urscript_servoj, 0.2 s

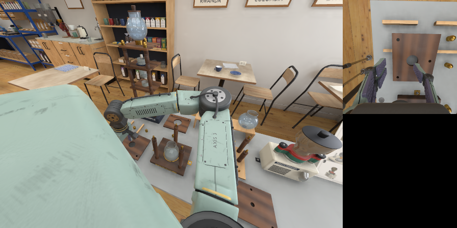R joints -27 105 -96 112 99 -72 22, 265 487 82, -6 12 -99, 90 44 -1, 67. Torso joints 618. Base. Head 48 42. Camera 212 62 614, 50 55 -67, 74 -67 0
servoj([-0.4788, 1.8266, -1.6678, 1.9532, 1.7291, -1.2607, 0.3836])
rq_move(112)
set_torso([0.618])
set_base([0.000, 0.000, 0.0000])
set_head([0.8326, 0.7299])

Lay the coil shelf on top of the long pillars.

servoj([-0.5081, 1.8119, -1.6909, 1.9325, 1.7072, -1.2554, 0.4151])
set_head([0.8305, 0.7302])
